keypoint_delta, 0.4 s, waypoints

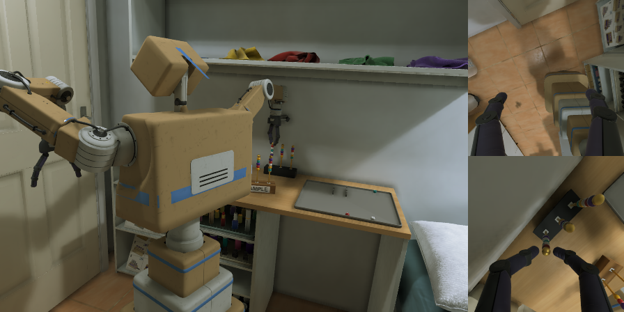R 229 348 1683, 0 100 0, 34 0 -94, 22, tips 0 -20 146, 0 19 146. L -592 385 1053, 0 100 0, 61 0 79, 126, tips 0 75 146, 0 -74 147. Base. Camera 521, 1 25 97, 100 -5 0

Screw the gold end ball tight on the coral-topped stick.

R500500500503500492497500509t500504500i500496500 L500500500500500500500500500 B500500500
